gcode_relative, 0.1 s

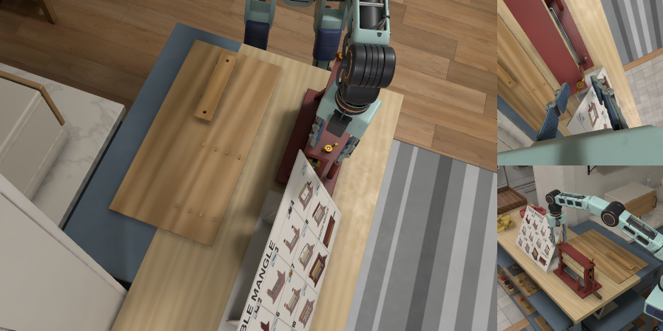R 703 48 231, 0 -1 -100, 46 89 -1, 52. Base. Camera 1169 -136 1108, -42 2 -91, -8 100 5

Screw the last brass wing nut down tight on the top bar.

G91 G1 X0.2 Y0.5 Z-0.6 A0.0 B0.2 C12.0 S52.0
